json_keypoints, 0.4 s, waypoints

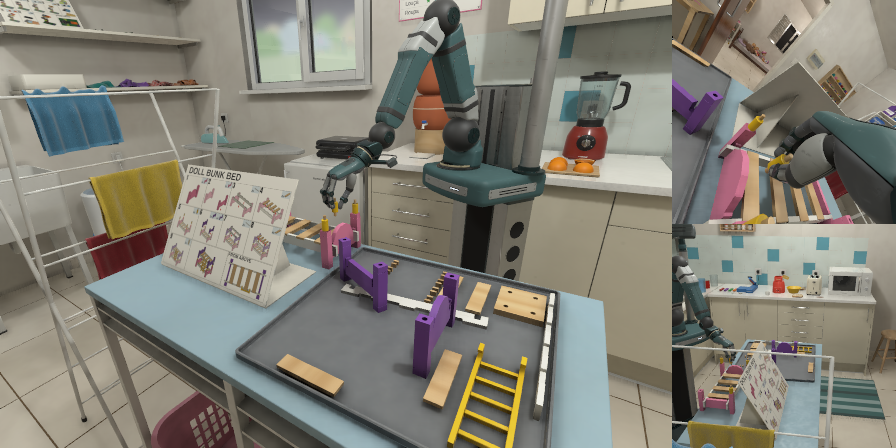R 527 63 153, 26 1 -97, 96 12 26, 11, tips 15 35 124, 21 60 125, 4 61 126. Base. Camera 850 930 462, -32 -87 -37, -93 36 -4
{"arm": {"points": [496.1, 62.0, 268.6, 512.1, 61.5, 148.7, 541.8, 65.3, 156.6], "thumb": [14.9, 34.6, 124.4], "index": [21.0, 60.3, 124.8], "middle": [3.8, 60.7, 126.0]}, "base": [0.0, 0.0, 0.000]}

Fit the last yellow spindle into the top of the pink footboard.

{"arm": {"points": [551.1, -68.6, 275.8, 571.2, -75.2, 157.3, 590.3, -78.1, 162.4], "thumb": [14.6, 43.4, 121.7], "index": [20.6, 56.4, 123.5], "middle": [4.1, 56.7, 124.6]}}
